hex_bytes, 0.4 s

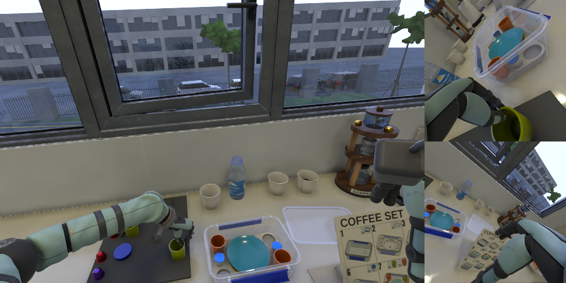R 185 182 151, 0 100 0, 38 0 93, 81, tips 13 -10 103, 18 89 104, 3 90 105. L -122 587 459, -9 100 -4, -89 -10 -44, 0, tips 13 -31 105, 18 -43 106, 4 -43 106. Base. Camera 1394, -2 43 90, 100 5 0

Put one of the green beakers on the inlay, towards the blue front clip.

8008008008008008000008008008008008008008008008008197F96FD7E67FB7E3FFF80C77E7CF7F985E7DC8008107EE800800800
